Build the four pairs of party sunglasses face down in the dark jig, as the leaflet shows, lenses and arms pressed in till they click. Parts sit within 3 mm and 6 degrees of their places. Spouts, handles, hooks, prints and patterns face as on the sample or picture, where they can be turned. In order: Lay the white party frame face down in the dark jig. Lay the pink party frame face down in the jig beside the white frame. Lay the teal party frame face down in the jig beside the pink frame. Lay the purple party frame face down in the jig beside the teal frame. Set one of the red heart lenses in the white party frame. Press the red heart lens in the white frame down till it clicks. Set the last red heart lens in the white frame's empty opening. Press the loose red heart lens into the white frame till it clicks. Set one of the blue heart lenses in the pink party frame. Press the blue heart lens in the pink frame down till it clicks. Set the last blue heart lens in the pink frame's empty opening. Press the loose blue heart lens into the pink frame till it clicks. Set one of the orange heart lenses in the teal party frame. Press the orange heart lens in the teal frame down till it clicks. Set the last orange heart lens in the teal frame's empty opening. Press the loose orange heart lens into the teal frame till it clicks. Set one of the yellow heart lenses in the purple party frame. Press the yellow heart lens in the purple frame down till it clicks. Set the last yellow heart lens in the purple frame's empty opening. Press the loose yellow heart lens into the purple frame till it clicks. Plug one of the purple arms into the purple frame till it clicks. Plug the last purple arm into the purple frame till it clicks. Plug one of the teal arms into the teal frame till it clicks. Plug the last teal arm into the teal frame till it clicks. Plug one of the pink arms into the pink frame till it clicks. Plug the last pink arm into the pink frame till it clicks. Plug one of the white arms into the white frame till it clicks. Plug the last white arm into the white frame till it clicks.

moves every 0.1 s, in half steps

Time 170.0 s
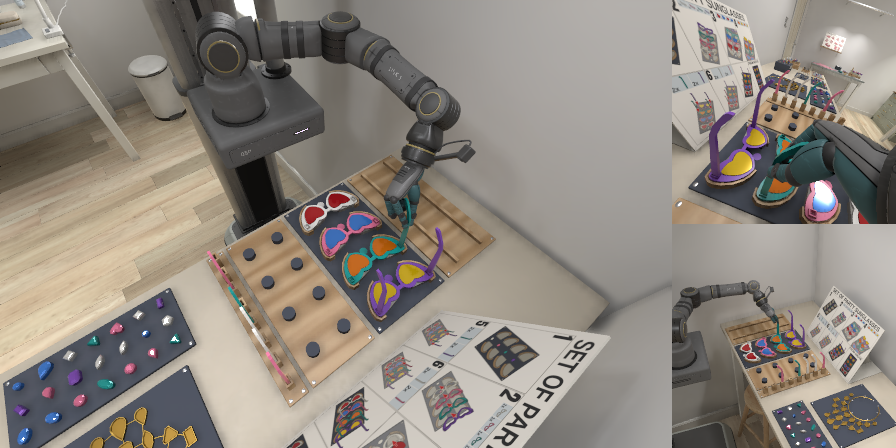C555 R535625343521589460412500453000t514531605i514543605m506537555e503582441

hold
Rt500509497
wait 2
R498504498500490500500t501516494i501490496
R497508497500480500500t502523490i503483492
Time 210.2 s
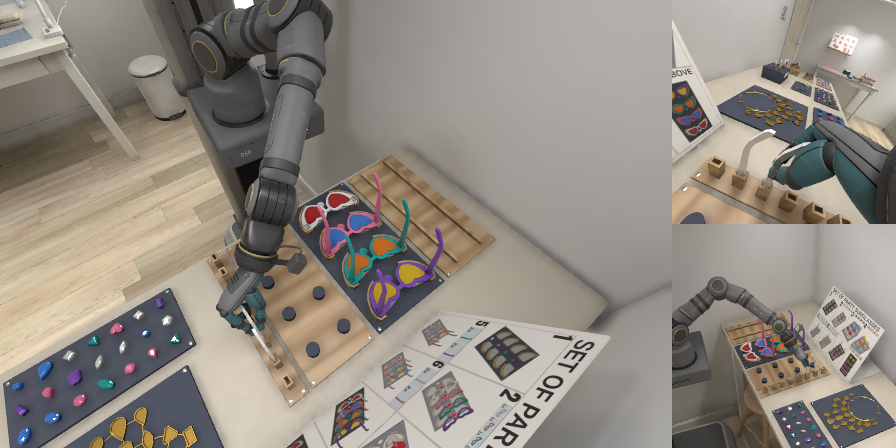C555 R466627292522590463414500449000t513531604i514543606m506537556e486554396

R505410505
R528414533
R549436566
R552466601
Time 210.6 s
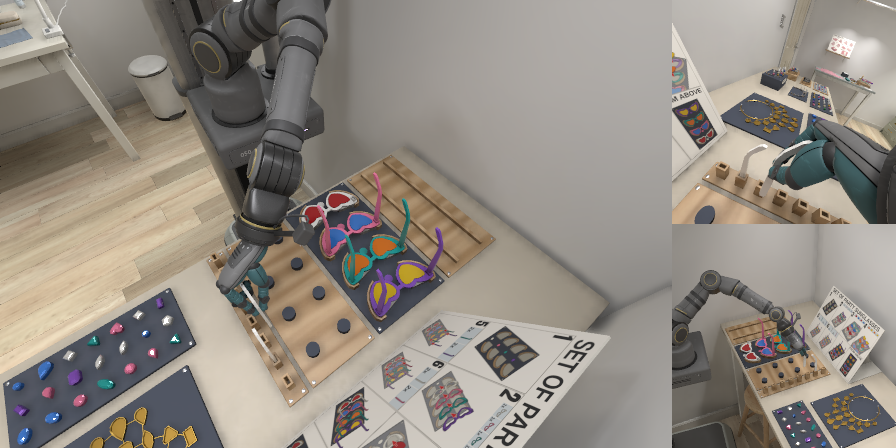C555 R471614298522590462414500449000t513531604i514544606m506537555e486547403

R538486627
R519498641
R507502649
R500504651502500500500
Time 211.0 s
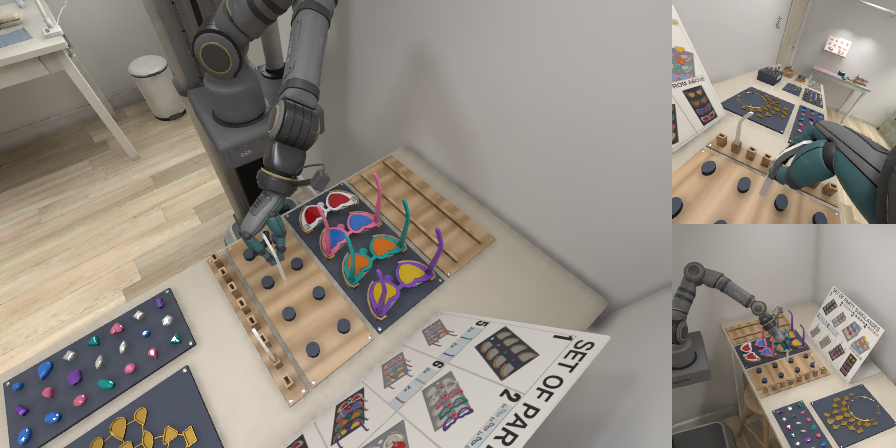C555 R474614320522590462414500449000t513531604i514544606m506537555e490541422

R500504651
R508504651
R519504647
R541506640
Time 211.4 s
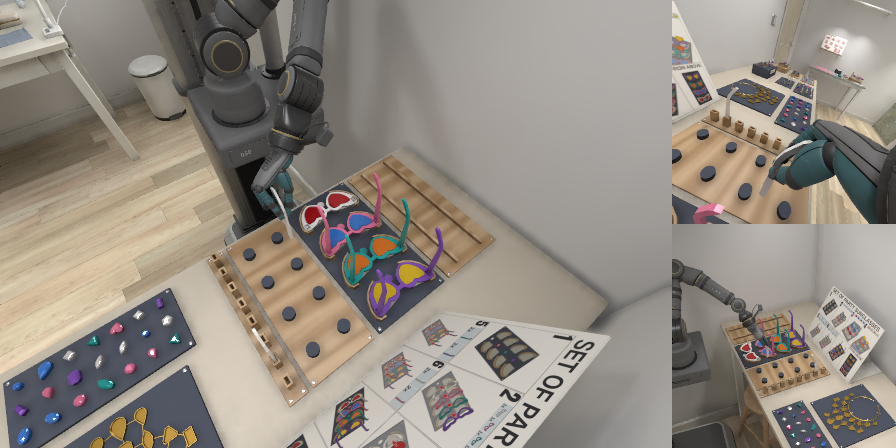C555 R476614344522590463414500449000t513531604i514544606m506537555e487539445

R562506630
R585508617
R600508605
R612510598502500500500
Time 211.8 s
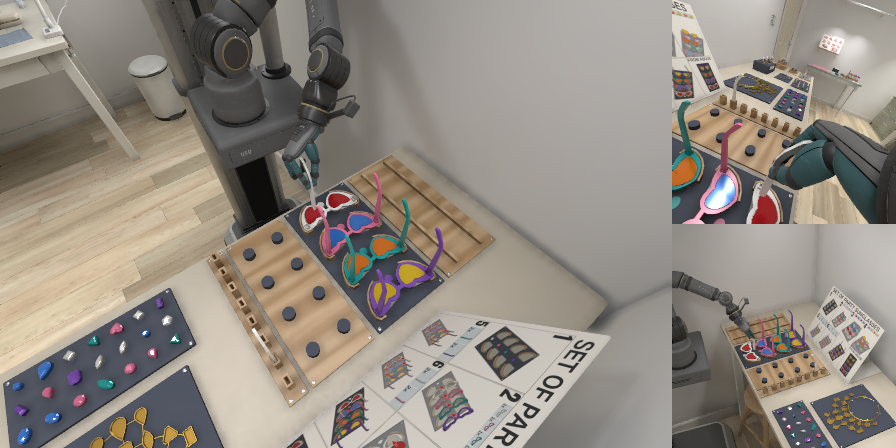C555 R489615363522590463414500449000t513531604i514544606m506537555e482546465

R615512594
R607520584t502507498
R591526573e494528527
R565532551e500512510
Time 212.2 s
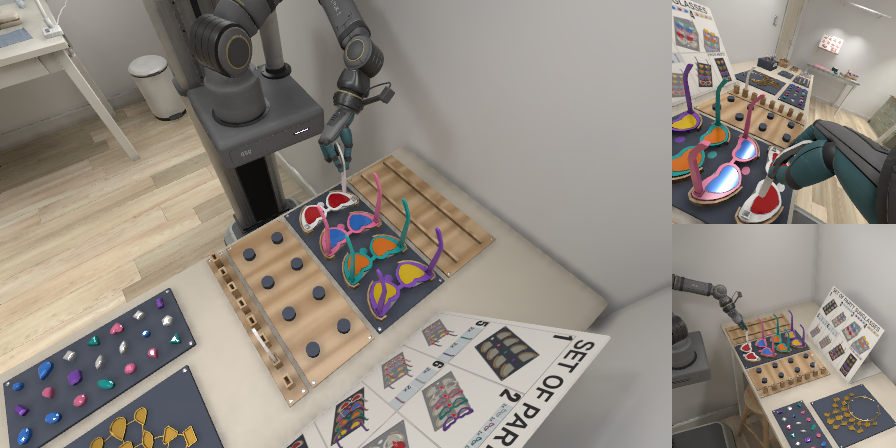C555 R505619377521590463414500449000t513531604i514544606m506537555e480553474

R540532531e502500498
R519524514
R507514504
hold
